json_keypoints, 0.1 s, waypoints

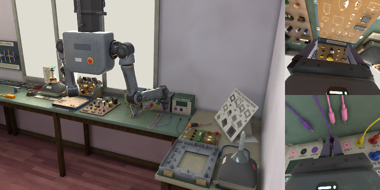R 487 -400 57, 39 -1 -92, 3 100 0, 13. L 337 439 184, 39 -1 -92, 2 100 0, 94. Base. Camera -1500 -1006 887, 87 36 -33, 38 -92 0
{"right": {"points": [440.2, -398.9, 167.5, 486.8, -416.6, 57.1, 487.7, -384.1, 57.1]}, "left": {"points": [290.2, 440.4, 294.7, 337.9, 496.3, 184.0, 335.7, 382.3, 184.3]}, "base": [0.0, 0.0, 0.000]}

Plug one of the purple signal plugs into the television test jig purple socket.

{"right": {"points": [444.9, -398.6, 166.7, 492.0, -410.5, 56.5, 492.8, -390.1, 56.6]}, "left": {"points": [290.1, 440.4, 294.7, 337.7, 496.3, 184.0, 335.6, 382.3, 184.2]}, "base": [0.5, 0.0, 0.001]}
